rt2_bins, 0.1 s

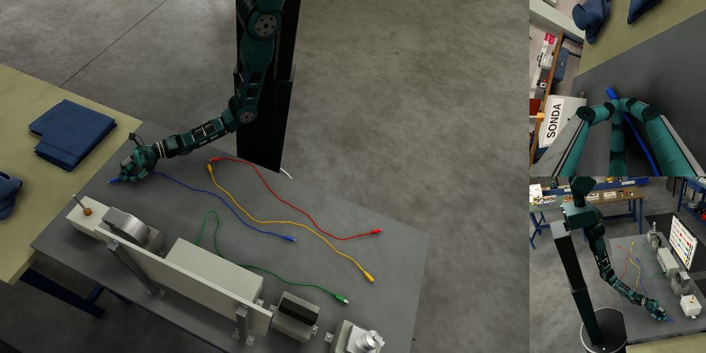R 357 -438 16, 49 -69 -53, -31 43 -85, 0, tips 0 -5 153, 7 4 153, -7 4 153. Base. Camera 927 137 1032, -55 -5 -83, -17 98 5

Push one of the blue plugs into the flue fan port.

0 128 128 134 128 128 128 172 128 128 128 128 128 128 128 128 128 128 128 128
